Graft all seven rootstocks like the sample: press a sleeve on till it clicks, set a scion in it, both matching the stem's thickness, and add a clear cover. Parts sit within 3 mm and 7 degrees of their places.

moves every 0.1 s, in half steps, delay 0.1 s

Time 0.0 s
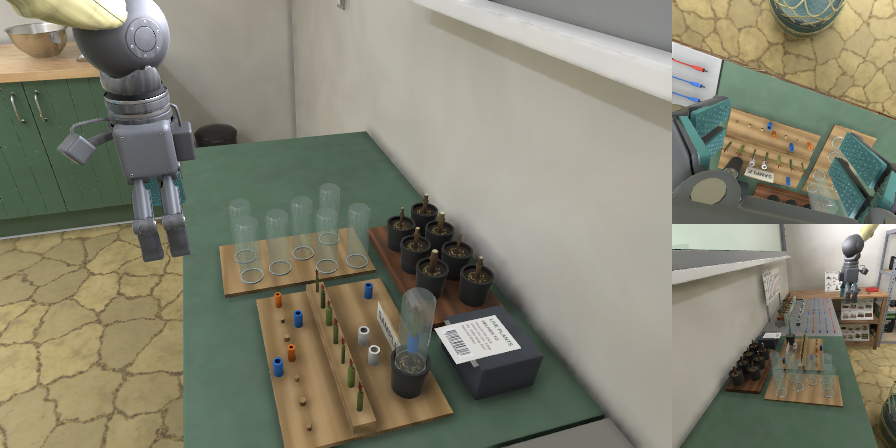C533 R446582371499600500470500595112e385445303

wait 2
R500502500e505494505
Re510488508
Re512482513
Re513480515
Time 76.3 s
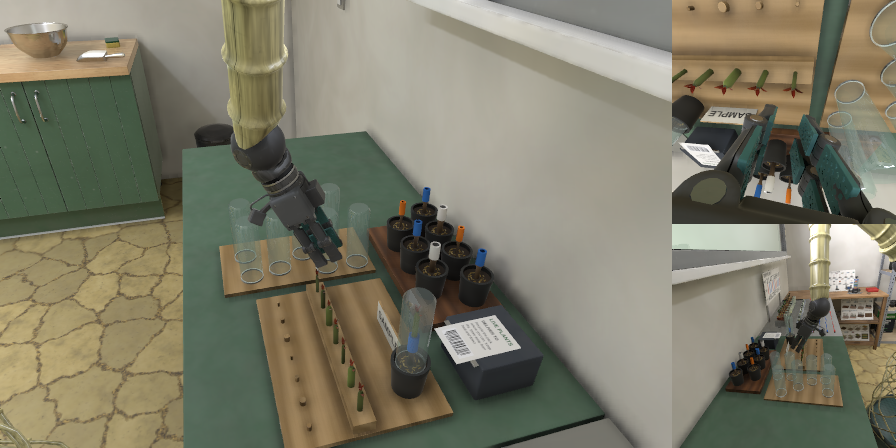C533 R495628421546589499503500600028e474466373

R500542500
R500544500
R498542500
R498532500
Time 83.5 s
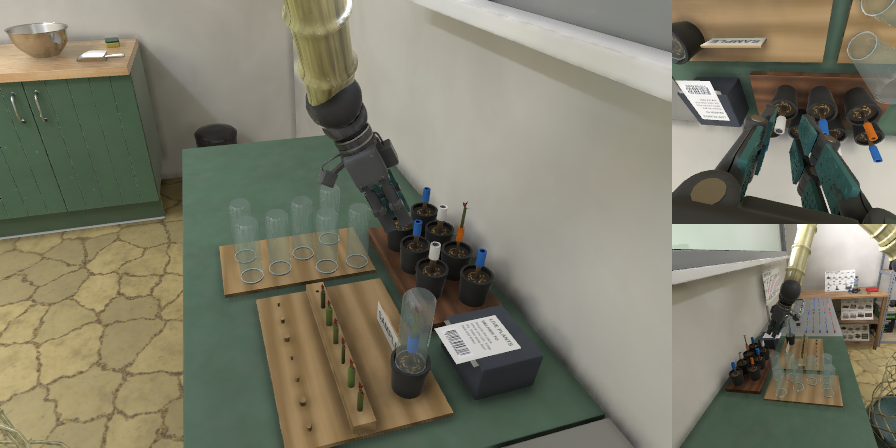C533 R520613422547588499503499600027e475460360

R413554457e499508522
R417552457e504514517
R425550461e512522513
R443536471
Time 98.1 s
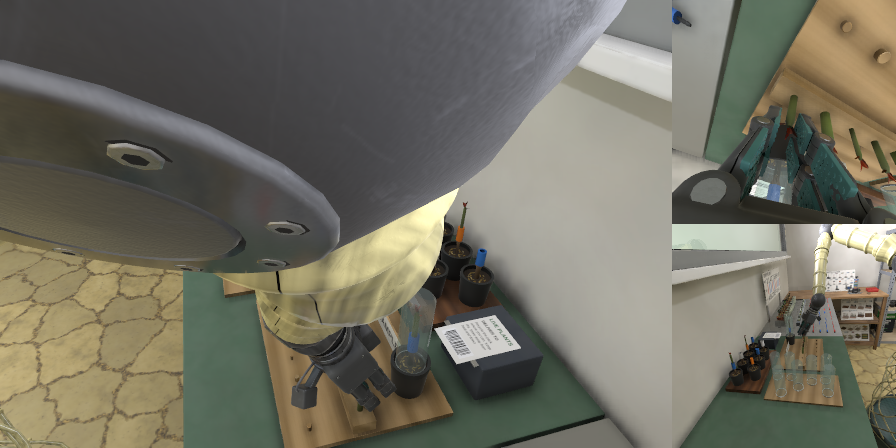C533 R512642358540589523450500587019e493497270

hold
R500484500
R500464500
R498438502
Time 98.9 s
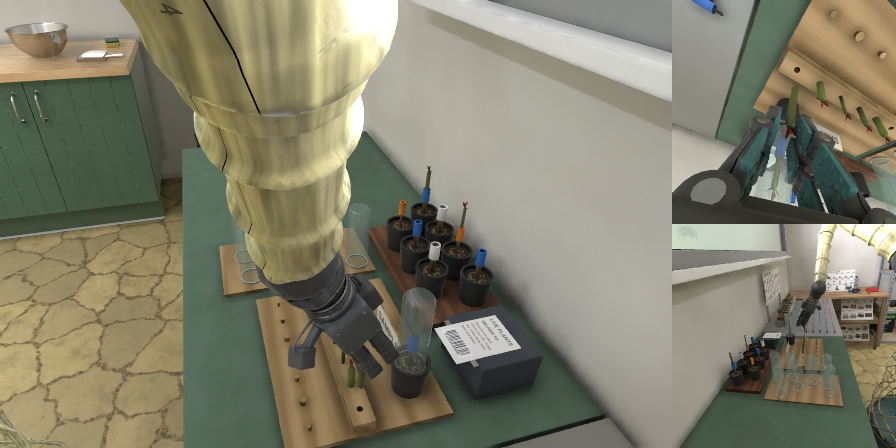C533 R512621358540589523450500587019e483475274

R502412502e428394548
R508414510e424394567
R518410520
R528410533e418402605
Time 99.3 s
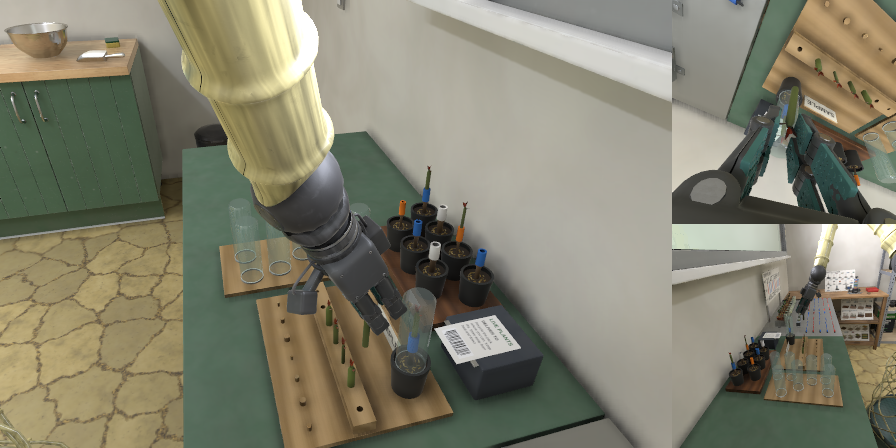C533 R514598360540589523450500587019e462445290

R544424551e432422633
R559446566e453446658
R571474577
R574498582
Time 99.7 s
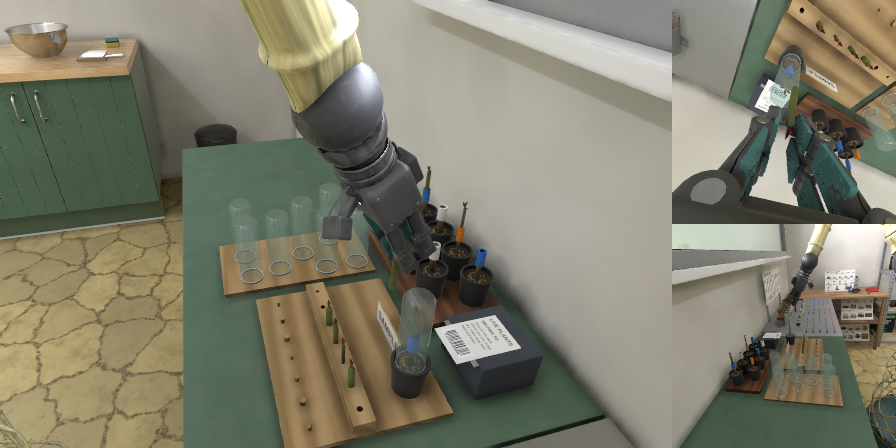C533 R524586371540589523450500587019e452433313

R572514581
R573520579e506544661
R573524577e511556639
R574526575e514562624
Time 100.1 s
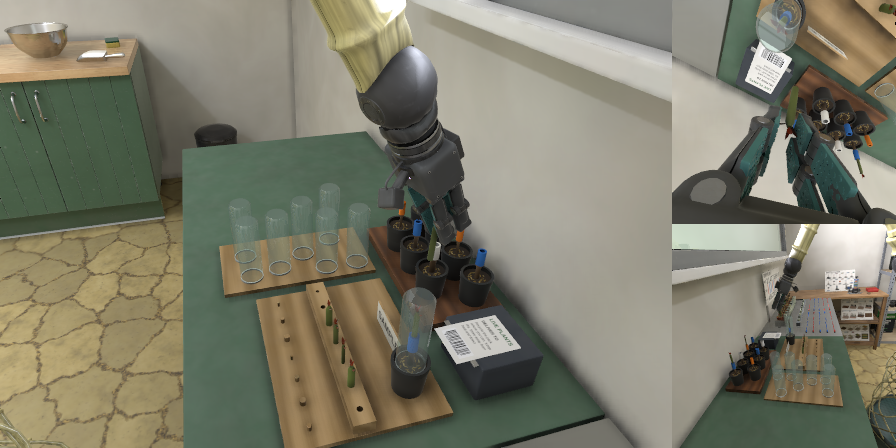C533 R542591392540589523450500587019e450441365

R574526575
R574526575
R572530575e521576580
R573534571e527576563
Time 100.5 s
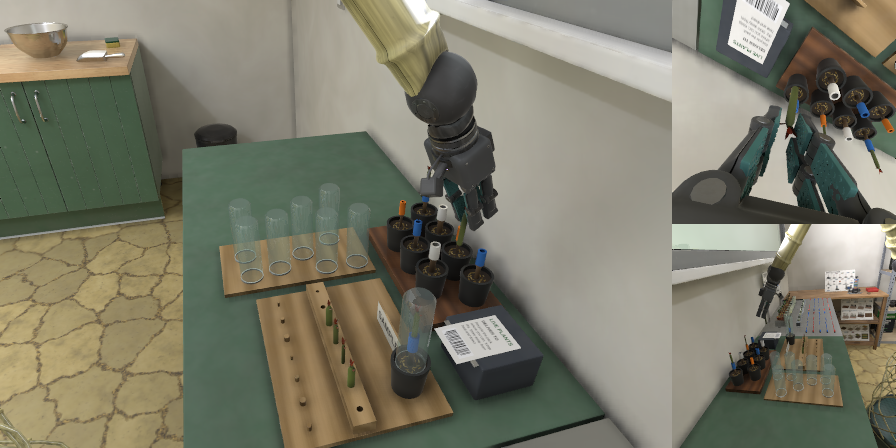C533 R557597409539589523450500587019e452458390

R570538566e531576556
R559540556
R538534533
R520526511
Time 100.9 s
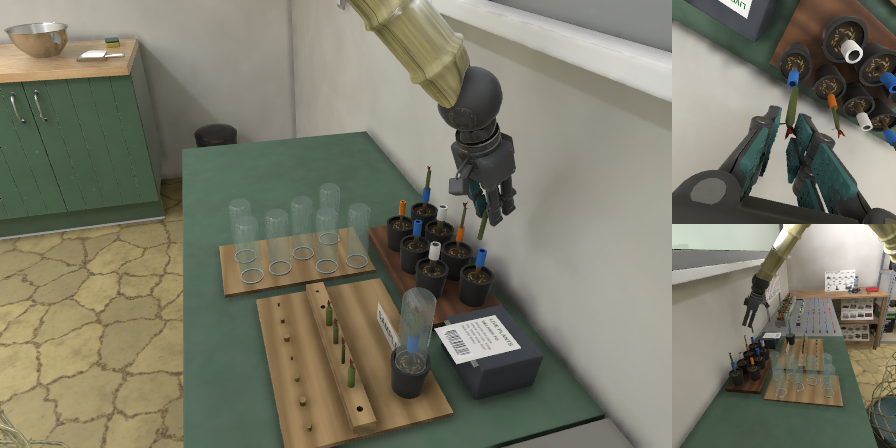C533 R569605422539589523450500587019e456471400

hold
R503500495
R500498498
hold
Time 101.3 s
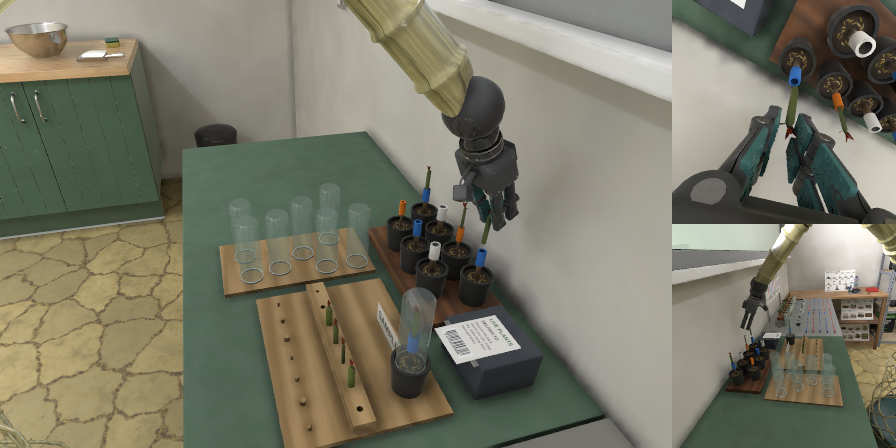C533 R570607422540589523450500587019e458474401

hold
hold
R499498496
hold
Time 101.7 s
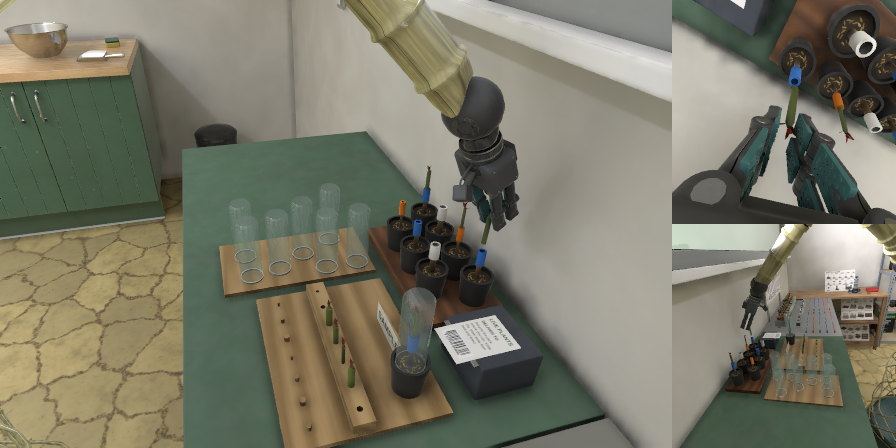C533 R570607422540589523450500587019e458474401

hold
R500506498
R500512498
R500516498500498500500
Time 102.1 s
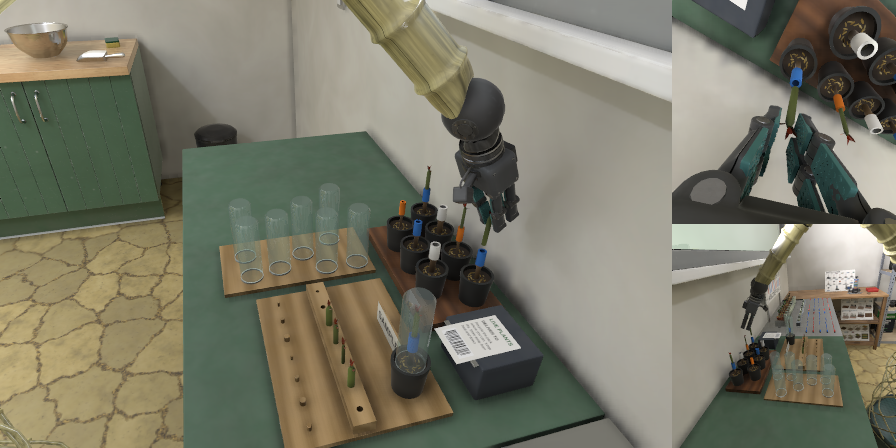C533 R570608421540589523450500587019e459474401

R500518500
R498518500
R498518500
R498518500
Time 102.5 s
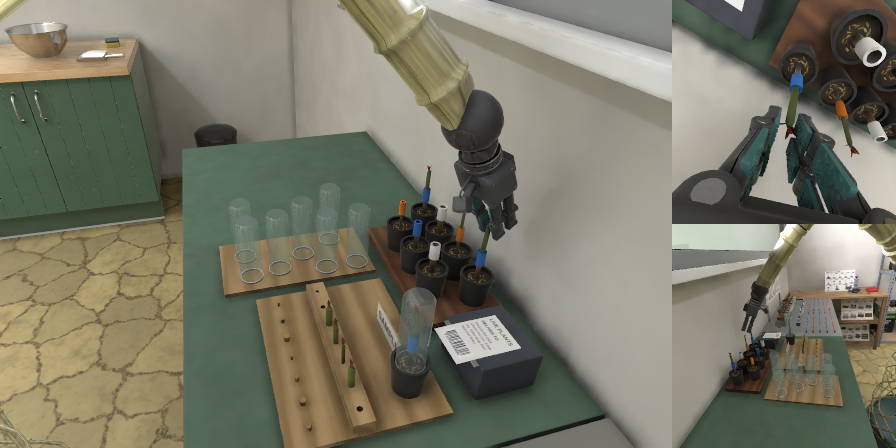C533 R570613421540589523450500586019e462476400

R500516500e513502486
Re511500488
hold
hold
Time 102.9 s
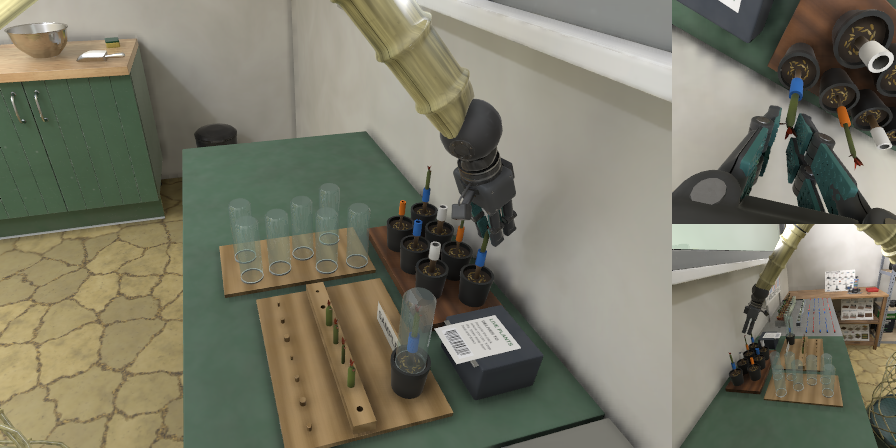C533 R571615421540589523450500586019e464477398

hold
hold
hold
R498500502
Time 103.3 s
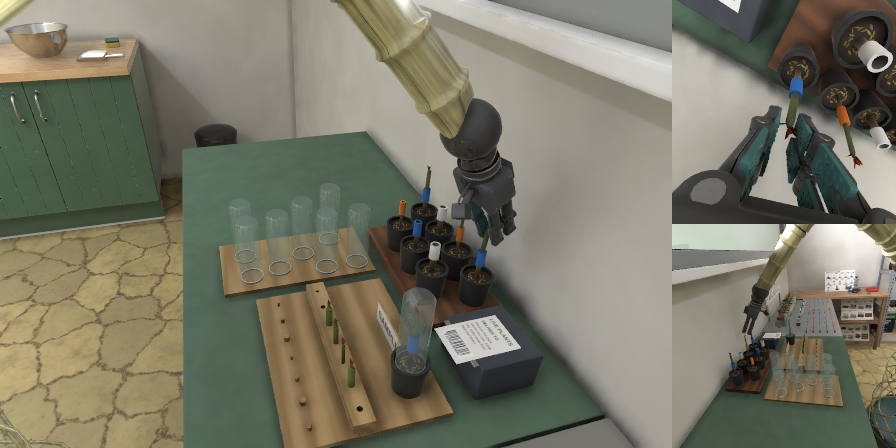C533 R570615421540589523450500586019e464477398

R497500503
hold
hold
hold
R500500500500500500511
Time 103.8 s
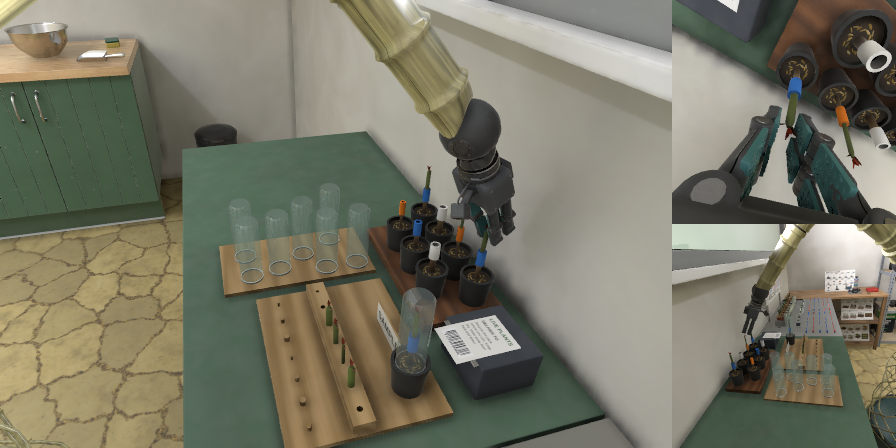C533 R570615422540589523450500586019e464477398

hold
hold
hold
hold
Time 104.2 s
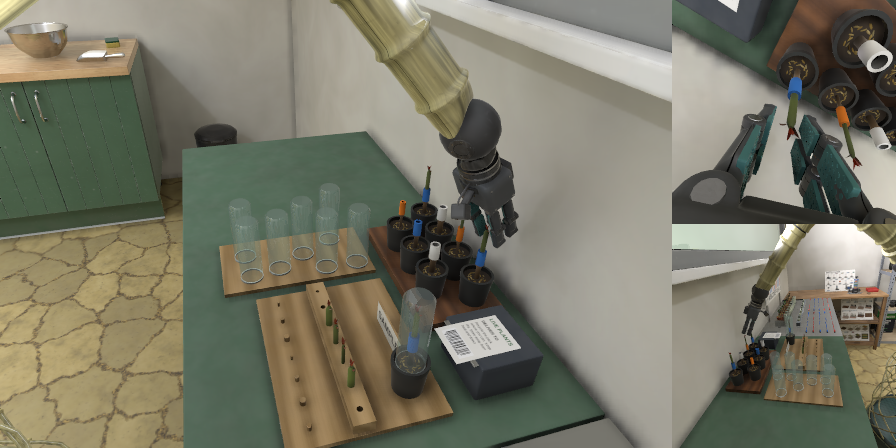C533 R570615422540589523450500586030e464477398

R498498500
hold
hold
R495486497
R485472493
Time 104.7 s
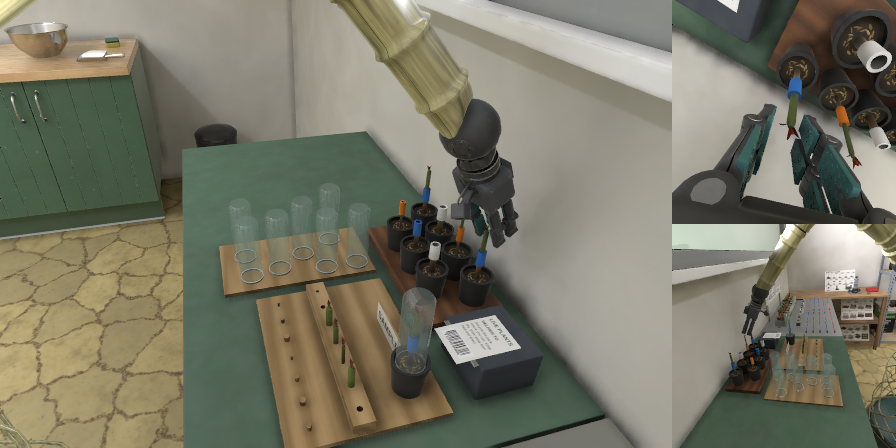C533 R570615421540589523450500586030e463476398

R471448483
R458430475
R448422466
R440426458500500500497e449420462
